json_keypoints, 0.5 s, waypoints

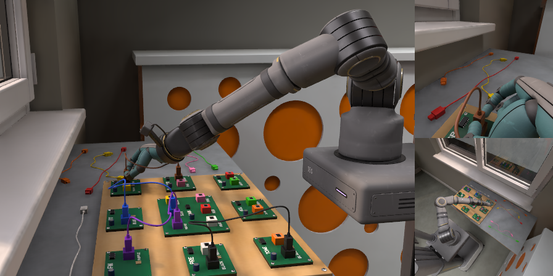R 588 -52 837, 68 -3 -73, 4 -100 8, 6, tips 20 25 90, 16 51 92, 6 38 53. Base. Camera 582 909 1133, -17 -96 -22, -98 18 -1
{"arm": {"points": [506.0, -47.9, 924.6, 587.6, -38.7, 836.1, 588.6, -64.9, 838.2], "thumb": [19.6, 25.5, 89.5], "index": [15.6, 50.8, 92.1], "middle": [5.7, 37.8, 52.9]}, "base": [0.0, 0.0, 0.000]}

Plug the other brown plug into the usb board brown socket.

{"arm": {"points": [487.0, -46.6, 953.1, 568.7, -37.4, 864.7, 569.7, -63.7, 866.9], "thumb": [19.6, 25.5, 89.6], "index": [15.6, 52.2, 91.2], "middle": [5.7, 37.8, 52.8]}}
